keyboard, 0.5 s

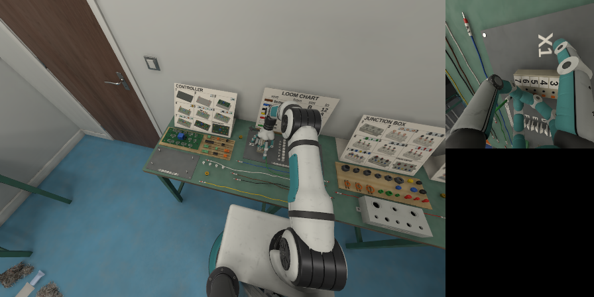R 254 869 573, -8 94 -34, 97 16 21, 0, tips 0 -5 130, 89 -29 145, 4 4 130, -7 6 132, -89 -29 145. Base. Camera 1760, 0 84 55, 100 0 0

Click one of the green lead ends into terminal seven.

> z11 thumb 0 -23 14 index 18 -5 -11 middle 13 19 13 ring -14 18 13 little -23 -7 -15
